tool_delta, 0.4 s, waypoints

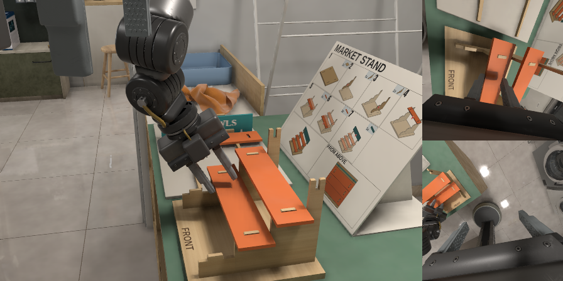R -70 53 288, 0 100 0, -15 0 -99, 110. L 15 372 631, 49 87 10, 85 -50 17, 36. Camera 473, 0 42 91, 100 0 0

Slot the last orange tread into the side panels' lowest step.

R500500500500500500500 L500497495500500500500
